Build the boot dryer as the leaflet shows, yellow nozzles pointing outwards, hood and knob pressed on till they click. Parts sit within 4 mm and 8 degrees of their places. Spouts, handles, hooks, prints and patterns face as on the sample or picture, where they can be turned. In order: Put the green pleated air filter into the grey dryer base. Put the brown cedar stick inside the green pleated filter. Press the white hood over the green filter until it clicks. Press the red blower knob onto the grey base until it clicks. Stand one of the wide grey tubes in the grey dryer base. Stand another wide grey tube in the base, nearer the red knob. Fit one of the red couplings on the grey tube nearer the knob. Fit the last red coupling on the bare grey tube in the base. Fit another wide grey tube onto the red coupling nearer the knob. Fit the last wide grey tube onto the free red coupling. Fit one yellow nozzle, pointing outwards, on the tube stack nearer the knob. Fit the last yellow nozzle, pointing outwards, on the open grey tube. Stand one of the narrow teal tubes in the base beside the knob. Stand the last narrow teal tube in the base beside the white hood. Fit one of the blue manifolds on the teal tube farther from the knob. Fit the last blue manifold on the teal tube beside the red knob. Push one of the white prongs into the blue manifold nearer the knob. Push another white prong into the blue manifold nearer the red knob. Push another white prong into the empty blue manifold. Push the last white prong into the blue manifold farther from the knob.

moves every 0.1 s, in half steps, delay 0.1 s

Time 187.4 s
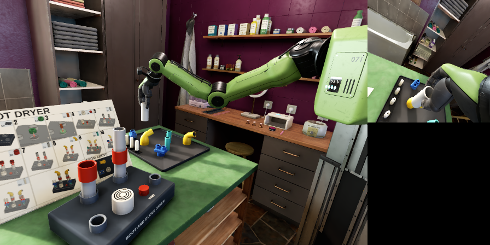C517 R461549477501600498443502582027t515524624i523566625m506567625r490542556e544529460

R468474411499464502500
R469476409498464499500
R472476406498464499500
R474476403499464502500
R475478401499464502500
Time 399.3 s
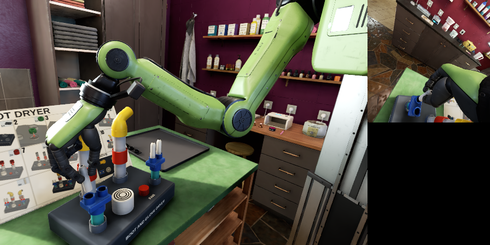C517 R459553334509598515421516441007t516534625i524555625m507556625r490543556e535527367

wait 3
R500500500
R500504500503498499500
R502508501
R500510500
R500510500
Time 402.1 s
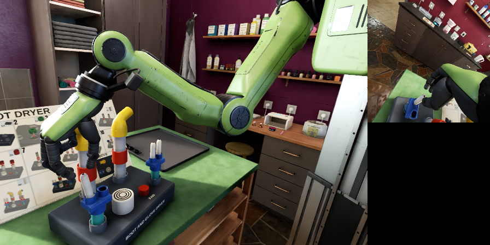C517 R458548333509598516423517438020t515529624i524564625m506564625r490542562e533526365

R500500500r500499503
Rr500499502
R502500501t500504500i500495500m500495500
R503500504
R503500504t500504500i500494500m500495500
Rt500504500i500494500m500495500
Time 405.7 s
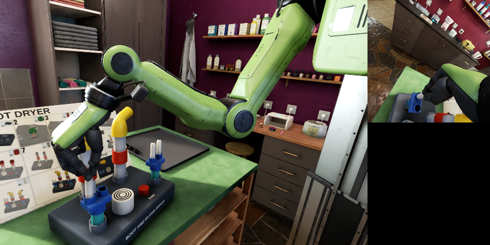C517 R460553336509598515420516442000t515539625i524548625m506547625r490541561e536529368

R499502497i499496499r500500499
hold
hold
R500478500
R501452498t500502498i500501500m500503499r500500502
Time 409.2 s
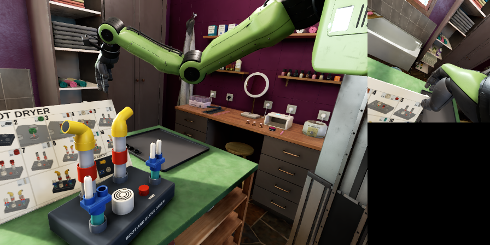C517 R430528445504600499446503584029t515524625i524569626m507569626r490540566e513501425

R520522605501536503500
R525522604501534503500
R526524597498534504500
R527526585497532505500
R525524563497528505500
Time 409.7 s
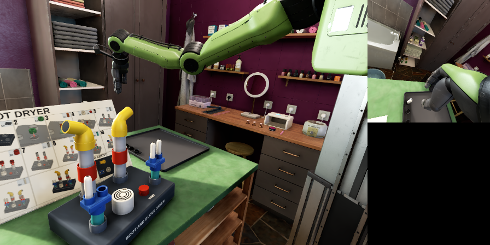C517 R435534472501600498475503597029t515524625i524569626m507569626r490540566e513494433

R519520543497524505500
R515514529496518503500
R511510519497512501500
R506506510499506502500
hold
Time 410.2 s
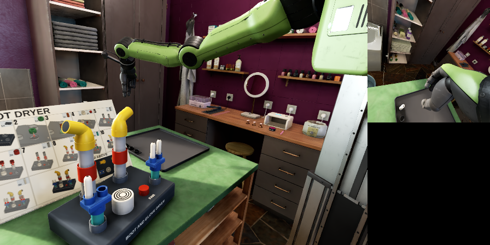C517 R439539484497600494495505600029t515524625i524569626m507569626r490540566e513490435

R501500498
hold
hold
R501506498e500506500
R500518500e500518500
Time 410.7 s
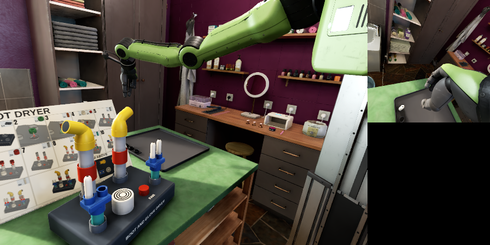C517 R440539484496600495495505600029t515524625i524569626m507569626r490540566e513490435

R500530500e500532500
R500540500e500542500
R500550500e500546500
R500556500e501548498
R499552497e501548498
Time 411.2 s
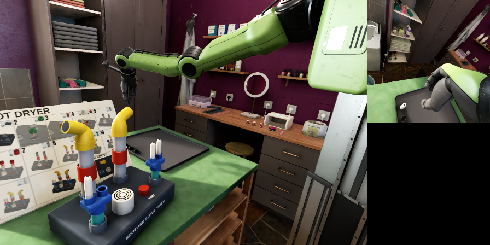C517 R440550484496600495495505600029t515524625i524569626m507569626r490540566e513498435

R501546498e500546500
R500542500e500544500
R500542500e500544500
R500542500e500544500
R500542500e500544500
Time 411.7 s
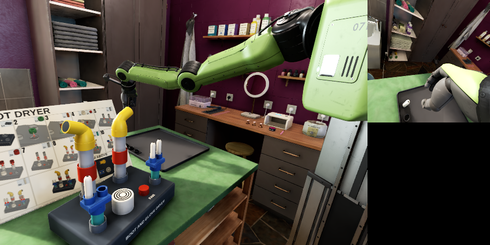C517 R439562484496600495495505600029t515524625i524569626m507569626r490540566e513510435

R500544500e500544500
R500544500e500544500
R501542498e500544500
R501542498e500542500
R500540500e500540500
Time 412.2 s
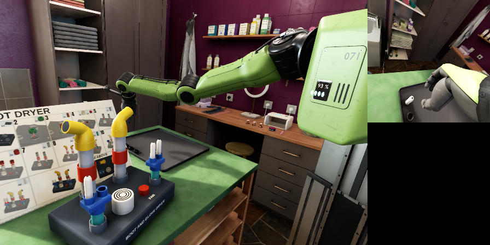C517 R440574484496600495495505600029t515524625i524569626m507569626r490540566e513522435

R500536500e500540500
R500528500e501540503
R500516500e501526503
hold
hold
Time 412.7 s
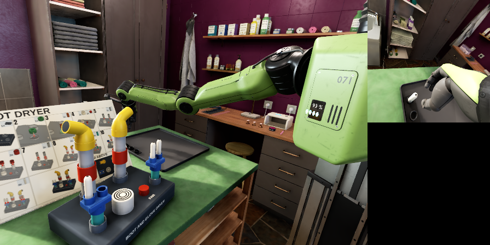C517 R439581484496600495495505600029t515524625i524569626m507569626r490540566e513532435

hold
R501502498
hold
R499508497500498500500
R495520496501492498500
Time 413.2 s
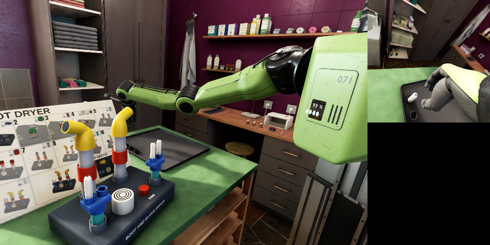C517 R439581484496600495495505600029t515524625i524569626m507569626r490540566e513532435

R491528496503486499500
R489530495503482499500
R487526494504478497500
R487520494504478497500
R487516494504480500500
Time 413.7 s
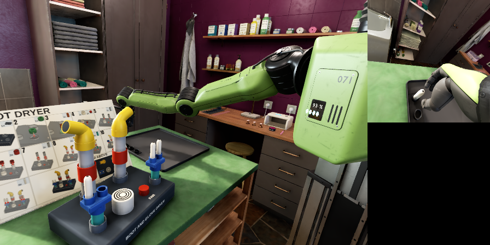C517 R437588483499600497480503598029t515524625i524569626m507569626r490540566e513534434

R487514494504482500500
R489512495503484499500
R490508497503488499500
R492506498502490501500
R496506498503492499500
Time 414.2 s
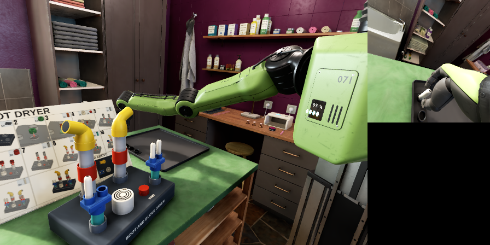C517 R434591482500600499466500594029t515524625i524569626m507569626r490540566e512534433

R496502498
R498500499500498500500
hold
hold
Rt500505500i500496500m500496500
R498498499t500506500i500494500m500494500
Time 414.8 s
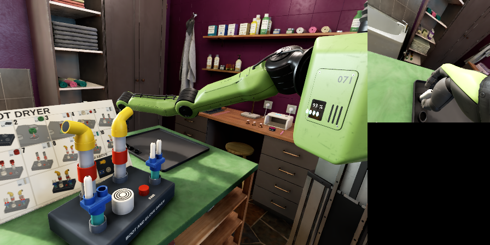C517 R434592482500600500463500593029t515524625i524569626m507569626r490540566e512534432

Rt500506500i500494500m500494500
Rt500505500i500494500m500494500
Rt500505500i500494500m500494500
R500498500t500505500i500494500m500494500
Rt500505500i500494500m500494500
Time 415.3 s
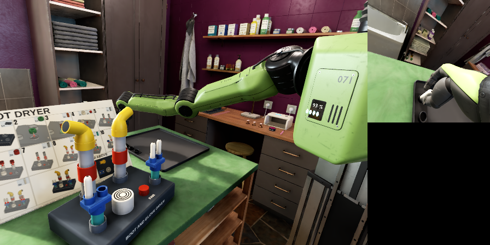C517 R433591482500600500463500593013t515532625i524560626m507560626r490540566e512534432

Rt500500499i500494500m500498499
Ri500493499
Rt500508498i499498499m499495498r500500499
Rt501513497i499499498m499494498r500500497
Rt501511498i499500499m500495498
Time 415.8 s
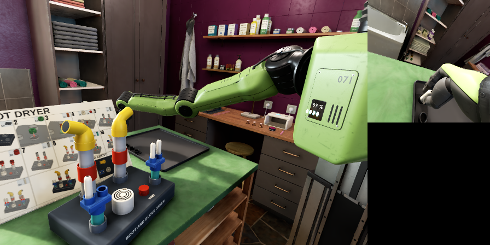C517 R433591482500600500463500593008t515532624i524553626m507557626r490540566e512534432

Rm500495498r500500497
Rt500507498i499497499r500500497
Rr500500497
R500496500
R500490500500502500500r500501498
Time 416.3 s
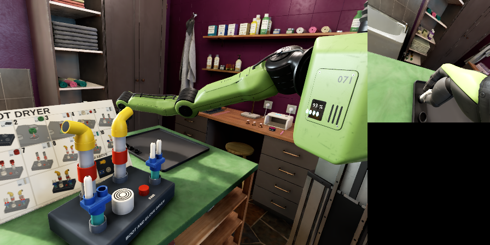C517 R433591482500600500463500593007t516535625i524555625m507558626r490540561e512534432

R501484498
R501480498500504500500
R505478503499510502500
R511478505497518501500
R519480507495524502500
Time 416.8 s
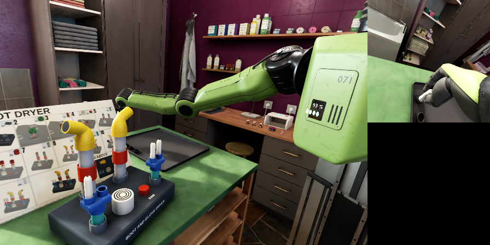C517 R434587482499600500467500594007t516535625i524555625m507558626r490541559e512534433

R524478510495532502500
R524476510495532502500
R521474508495528502500
R512478503496518503500
hold
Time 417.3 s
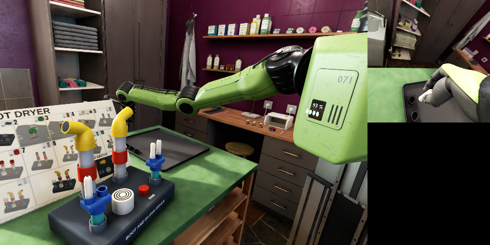C517 R439581484497600495492504600007t516535625i524555625m507558626r490541559e513532435

R503498499500502500500
hold
hold
R500496500t499507498r500501499
R500486500e498486499
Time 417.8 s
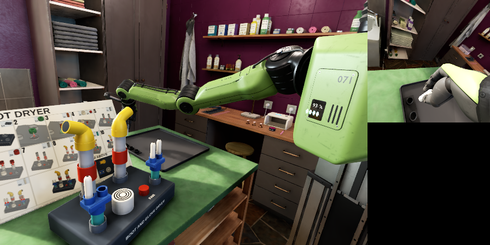C517 R439580484496600495496505600007t516535625i524555625m507558626r490541559e513532436

R500472500e498472499
R501460498e500460500
R501452498e500454500
R501444498e499450502
R500446500e499452502
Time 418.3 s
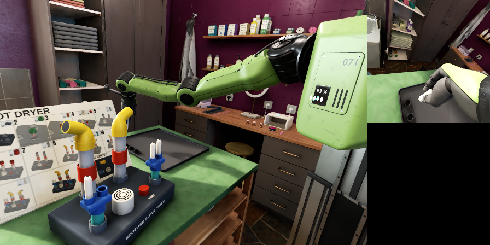C517 R439570484496600495496505600007t515535625i524555625m507558626r490542558e513524436

R500452500e500454500
R500454500e500454500
R501454498e500454500
R501454498e500454500
R501454498e500454500
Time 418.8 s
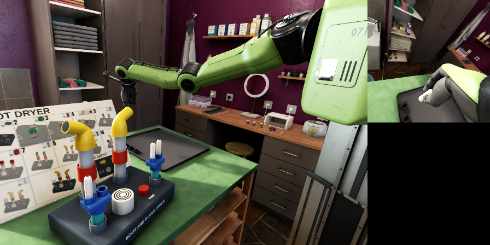C517 R439557484496600495496505600007t515535625i524555625m506558626r490542558e513511436

R500454500e500454500
R500456500e500454500
R500454500e500454500
R501454498e500454500
R501460498e500456500
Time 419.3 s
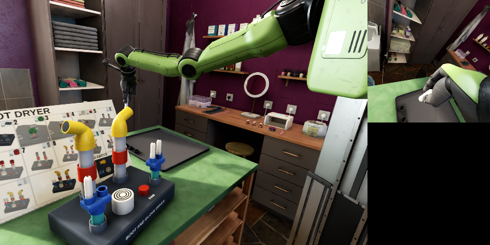C517 R439545484496600495496505600007t515535625i524555625m506558626r490542558e513499436

R500474500e499464497
R500488500
hold
hold
hold
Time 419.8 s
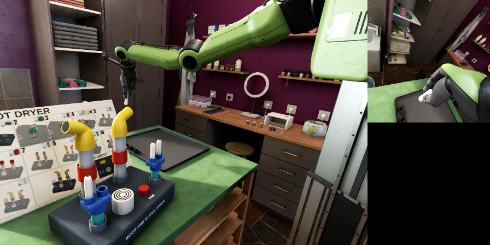C517 R439541484496600495496505600007t515535625i524555625m506558626r490542558e513492436

hold
R500474500
R501450498
R496434489503496499500
R494434475504488497500
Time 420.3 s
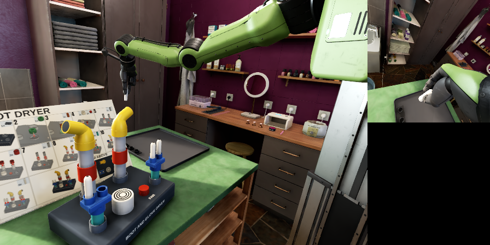C517 R439534484496600495496504600007t515535625i524555625m506558626r490542558e513491436

R489446450504478495500
R483462425505470494500
R482476404505468494500t498508498i500498499m500493497
R484480396504468497500t498507498
R488486394502468496500t499508498
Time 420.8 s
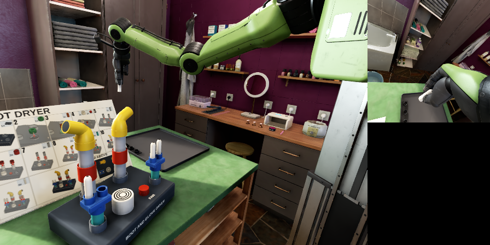C517 R436523467501600500473500596007t515534625i524555625m507558626r490542558e513495435

R492488394501468498500t500510497r500500499
R495490393501468498500t500511497i499498500
R499492393500466500500m499492497r500501498
R504494393500466500500t500510497i499497499
R510496393498464499500m499492496
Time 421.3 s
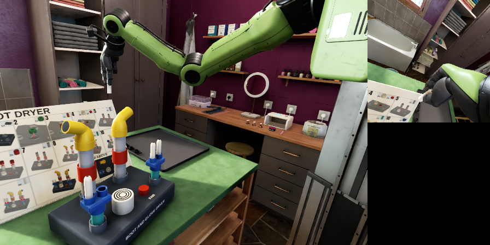C517 R435520439501600501445499584007t515535625i524555626m507558627r490543557e514504427

R514498395499464497500
R516498399498464499500
R517502401500464500500
R521502403499464502500
R524504405498464499500
